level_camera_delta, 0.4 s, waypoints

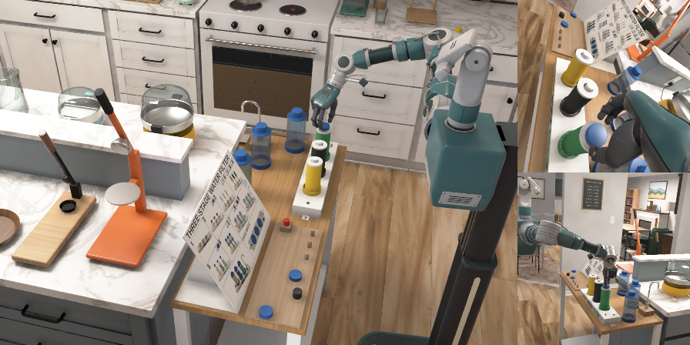R 257 1128 1801, 0 100 0, -72 0 -69, 42, tips 15 16 125, 24 73 125, 6 74 125, -10 42 57, -22 42 51. Base. Camera 2185, 1 60 80, 100 -2 0

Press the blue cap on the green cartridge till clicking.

R479494485499500501504t500499500i500504500m500503500r500499507l501497506 B500500500
